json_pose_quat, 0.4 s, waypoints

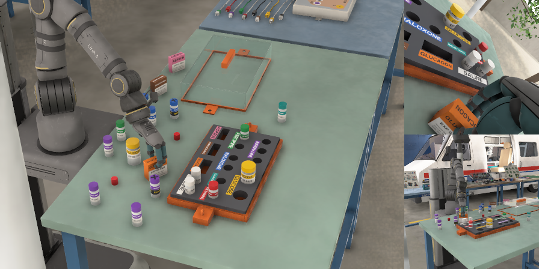R 402 -95 50, 0 0 -100, 83 -56 0, 20, tips 13 22 105, 17 55 105, 4 54 106. Camera 1003 -1361 1120, -29 77 -58, 94 34 -1
{"arm": {"position": [0.402, -0.095, 0.050], "rotation": [0.001, 0.883, 0.470, 0.000], "gripper": 0.020, "thumb": [0.013, 0.022, 0.105], "index": [0.017, 0.055, 0.105], "middle": [0.004, 0.054, 0.106]}}

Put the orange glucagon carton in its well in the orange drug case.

{"arm": {"position": [0.402, -0.094, 0.063], "rotation": [0.000, 0.881, 0.473, 0.002], "gripper": 0.005, "thumb": [0.014, 0.035, 0.101], "index": [0.017, 0.048, 0.103], "middle": [0.003, 0.047, 0.103]}}
